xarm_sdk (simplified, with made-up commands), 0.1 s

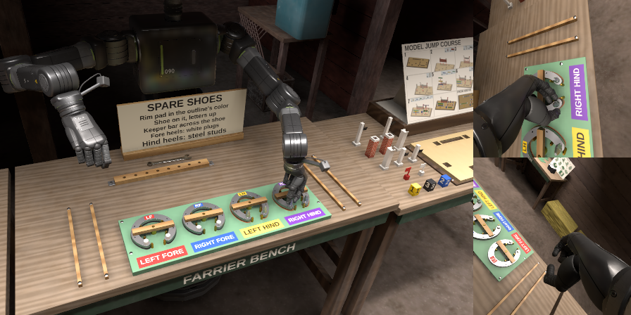R 524 -357 301, 0 1 -100, 94 35 0, 10, tips 17 29 106, 17 65 108, 7 43 74, -10 40 66, -22 39 59. L 579 217 59, 19 -32 -93, 48 -79 38, 18, tips 15 -31 124, 23 -63 125, 6 -64 125, -10 -40 66, -22 -40 59. Base. Camera 1368 -402 920, -72 37 -59, 40 91 7
right.set_servo_cartesian([524.4, -357.2, 300.9, 179.9, -0.4, 110.2])
right.set_gripper_position(86)
right.move_thumb(17.3, 29.4, 105.9)
right.move_index(17.4, 65.0, 107.9)
right.move_middle(6.5, 43.2, 74.1)
right.move_ring(-9.8, 40.5, 65.9)
right.move_little(-21.6, 39.5, 59.4)
left.set_servo_cartesian([579.1, 216.5, 58.9, 157.9, 0.1, 31.2])
left.set_gripper_position(157)
left.move_thumb(15.1, -30.5, 124.1)
left.move_index(23.4, -62.8, 125.3)
left.move_middle(6.2, -63.7, 124.9)
left.move_ring(-9.9, -40.0, 66.3)
left.move_little(-21.5, -39.6, 59.2)
base.move(0.0, 0.0, 0.0)

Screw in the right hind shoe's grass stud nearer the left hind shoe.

right.set_servo_cartesian([524.3, -357.1, 300.8, 180.0, -0.4, 110.2])
right.move_thumb(17.3, 29.5, 106.1)
right.move_index(17.3, 64.8, 108.0)
right.move_middle(6.5, 43.3, 74.3)
right.move_ring(-9.8, 40.5, 65.7)
right.move_little(-21.5, 39.5, 59.5)
left.set_servo_cartesian([578.2, 216.1, 56.7, 158.0, 0.0, 47.2])
left.set_gripper_position(159)
left.move_thumb(15.2, -30.3, 124.2)
left.move_index(23.5, -62.2, 125.2)
left.move_middle(6.2, -63.8, 124.9)
left.move_ring(-10.6, -40.1, 65.8)
left.move_little(-21.3, -39.5, 58.9)
base.move(-0.1, 0.0, 0.0)
